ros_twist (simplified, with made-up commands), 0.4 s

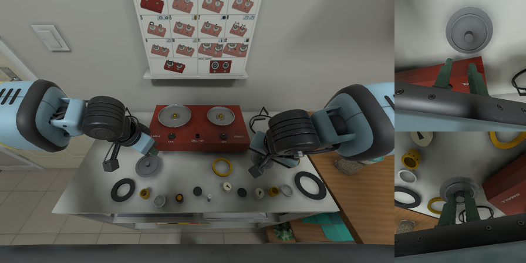R 441 -221 88, 28 -19 -94, 56 83 0, 16. L 471 161 85, 24 -14 -96, 51 86 0, 30. Base. Head 0 50. Camera 220 0 481, 64 0 -76, 0 -100 0

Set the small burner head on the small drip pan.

right_twist: {linear: {x: 0.166, y: 0.096, z: 0.123}, angular: {x: 0.00, y: 0.01, z: 0.48}}
right_gripper: {position: 0.000}
left_twist: {linear: {x: -0.056, y: 0.046, z: -0.039}, angular: {x: -0.10, y: -0.15, z: 0.29}}
left_gripper: {position: 0.030}
cmd_vel: {linear: {x: 0.000, y: 0.000}, angular: {z: 0.000}}
head: {pan: 0.00, tilt: 0.00}
